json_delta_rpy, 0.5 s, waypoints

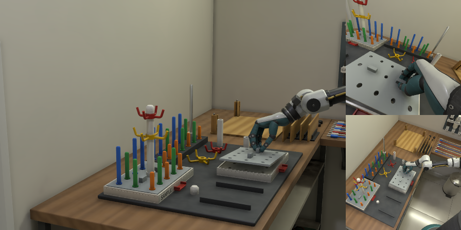R 434 -575 63, 32 29 -90, 88 -46 16, 7, tips 15 37 124, 20 59 125, 4 59 126, -12 53 121, -28 56 109. Base. Camera 785 1041 541, -4 -97 -22, -100 4 0

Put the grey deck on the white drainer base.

{"arm": {"position": {"x": 0.5, "y": 2.4, "z": -5.6}, "rotation": {"roll": -5.4, "pitch": 2.7, "yaw": -0.1}, "grip": 0.00, "thumb": {"thumb_x": 1.8, "thumb_y": 16.8, "thumb_z": -7.0}, "index": {"index_x": -0.3, "index_y": -10.3, "index_z": -3.9}, "middle": {"middle_x": 0.1, "middle_y": -7.0, "middle_z": -4.0}, "ring": {"ring_x": -1.0, "ring_y": 2.1, "ring_z": 1.1}, "little": {"little_x": 0.1, "little_y": 0.0, "little_z": 0.0}}, "base": {"forward": 0.0, "left": 0.1, "turn_left": 0.0}}
